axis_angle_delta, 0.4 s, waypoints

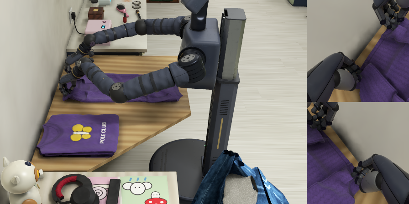R 724 -165 755, 6 -3 -100, 89 44 5, 0, tips 15 47 121, 26 55 125, 4 57 125, -12 52 122, -28 54 109. L 696 21 755, 5 4 -100, -97 24 -4, 0, tips 15 -47 121, 19 -60 126, 3 -55 124, -12 -52 122, -28 -54 109. Base. Camera 123 1641 1859, 6 -82 -57, -100 -9 2

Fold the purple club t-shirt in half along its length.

right position: -0.2 0.0 0.9; thumb: 0.5 2.4 -1.4; index: -0.6 -1.6 -0.8; middle: 0.1 -1.0 -0.4; ring: 0.0 0.1 0.0; little: 0.0 0.0 0.0
left position: -0.2 0.0 0.9; rotation: 0.92 -0.34 0.20 0.1; thumb: 0.4 -2.5 -1.4; index: 0.0 2.2 -0.9; middle: 0.1 0.8 -0.4; ring: 0.0 -0.2 0.0; little: 0.0 0.0 0.0
base: 0.0 0.0 0.0
